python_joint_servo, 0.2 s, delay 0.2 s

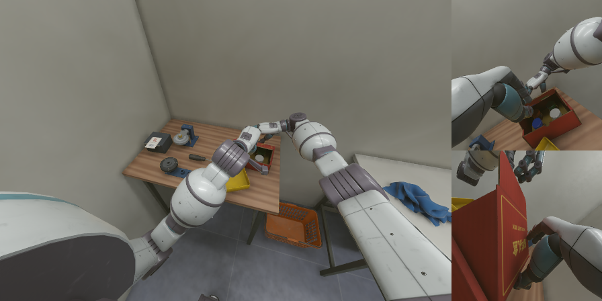R joints 75 3 -53 30 119 -84 -112, 798 131 104, -2 60 -80, -46 70 54, 105, tips 21 -5 153, 29 120 154, 6 120 154. L joints 24 14 -22 136 -11 -80 26, 611 100 226, 49 0 -87, -87 0 -49, 10, tips 22 -42 153, 30 -71 155, 6 -74 154. Torso joints 541. Base. Head 22 46. Camera 139 29 681, 65 26 -72, 37 -93 0
right.servo_j([1.317, 0.051, -0.922, 0.529, 2.078, -1.473, -1.963])
right.gripper.move(0.105)
right.move_thumb(0.021, -0.005, 0.153)
right.move_index(0.029, 0.120, 0.154)
right.move_middle(0.006, 0.120, 0.154)
left.servo_j([0.410, 0.243, -0.386, 2.371, -0.187, -1.394, 0.447])
left.gripper.move(0.010)
left.move_thumb(0.022, -0.042, 0.153)
left.move_index(0.030, -0.071, 0.155)
left.move_middle(0.006, -0.074, 0.154)
torso.move(0.541)
base.move(0.000, 0.000, 0.000)
head.move(0.383, 0.799)

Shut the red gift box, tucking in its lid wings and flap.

right.servo_j([1.315, 0.047, -0.923, 0.526, 2.076, -1.474, -1.968])
right.gripper.move(0.104)
right.move_index(0.030, 0.119, 0.155)
left.servo_j([0.302, 0.257, -0.410, 2.359, -0.367, -1.096, 0.534])
left.gripper.move(0.000)
left.move_thumb(0.021, -0.050, 0.153)
left.move_index(0.030, -0.065, 0.155)
left.move_middle(0.006, -0.066, 0.154)
